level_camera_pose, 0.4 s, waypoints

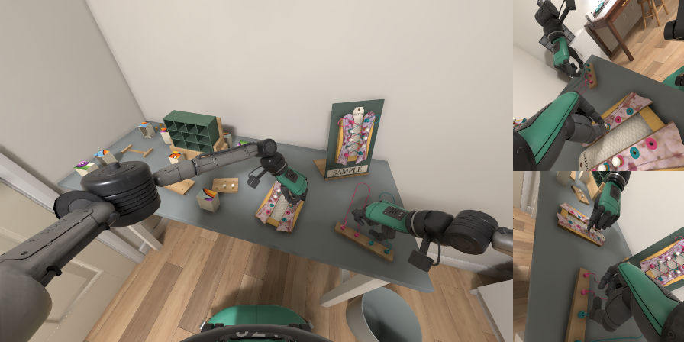R 327 489 230, 7 99 9, -57 -3 82, 7, tips 17 31 107, 18 63 107, 6 43 74, -10 40 66, -21 39 59. L 123 497 333, 9 99 5, -88 6 48, 0, tips 15 -40 125, 16 -53 126, 7 -44 75, -10 -40 66, -21 -39 60. Base. Head 0 41. Camera 538, 0 72 69, 100 0 0
R582622308507599509443497582007t500500500i500500500m500500500r500500500l500500500 L531624333509599505412506548000t500500500i500500500m500500500r500500500l500500500 B500500500 E500500

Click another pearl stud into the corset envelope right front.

R582622308507599509442497581006m499500500l501500500 L531627333509599505412506548000t501491498i502509497m500500496r500500496l500500497
